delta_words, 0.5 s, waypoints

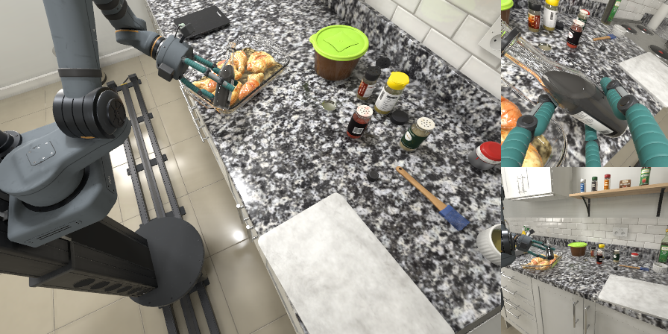R -93 510 551, 84 44 -33, 21 -81 -55, 64. Camera 647, -5 86 50, 100 6 0

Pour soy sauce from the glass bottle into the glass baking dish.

R left 42 down 12 away 36 tipnear 15 ccw 2 tipleft 3 close 10
